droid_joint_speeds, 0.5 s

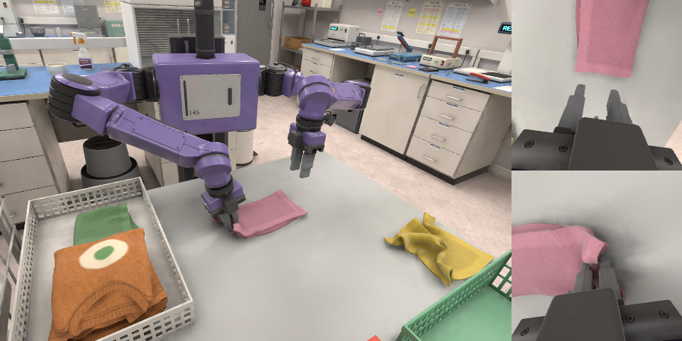R joints 102 27 65 94 -51 -70 66, 493 -34 796, -5 24 -97, 22 -95 -24, 12. L joints 86 51 105 112 -44 -123 23, 462 171 916, 0 -5 -100, -99 -17 0, 33. Torso joints 647. Base. Camera 1070 -202 1319, -80 32 -51, 34 94 5

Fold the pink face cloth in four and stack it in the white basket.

[0.10, 0.02, 0.03, 0.03, 0.12, -0.09, 0.01, 0.94, 0.00, 0.00, 0.00, 0.01, 0.00, 0.00, 0.01, 0.65, 0.000, 0.000, 0.000, 0.000]
